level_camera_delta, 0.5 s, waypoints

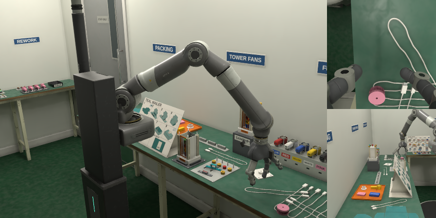R 401 766 1319, 1 100 3, 78 -2 63, 63, tips 0 -44 176, 30 125 157, 0 42 178, -30 124 157. Base. Camera 881, -1 31 95, 100 4 0

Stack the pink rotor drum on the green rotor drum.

R586536395497500501499t500500500i500500500m500501500r500500501 B500500500
